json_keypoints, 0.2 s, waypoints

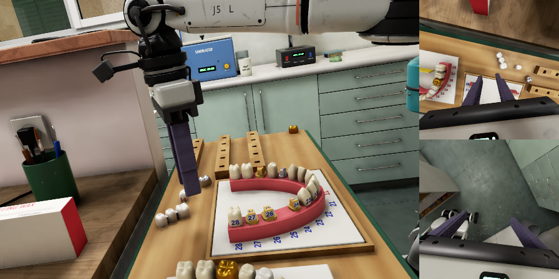R 407 -374 261, 0 0 -100, 0 -100 0, 128. L 270 690 107, 0 -1 -100, 89 -46 0, 38. Base. Camera -113 957 322, 72 -62 -31, -68 -72 -16
{"right": {"points": [406.9, -374.5, 381.4, 407.0, -300.5, 261.4, 407.0, -448.5, 261.4]}, "left": {"points": [270.4, 690.8, 226.7, 296.3, 676.6, 106.8, 244.6, 703.3, 106.6]}, "base": [0.0, 0.0, 0.000]}

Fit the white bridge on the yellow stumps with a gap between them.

{"right": {"points": [406.8, -374.6, 381.4, 406.9, -300.5, 261.4, 406.9, -448.5, 261.4]}, "left": {"points": [317.5, 696.6, 204.7, 345.4, 689.1, 84.7, 289.5, 705.4, 84.8]}}
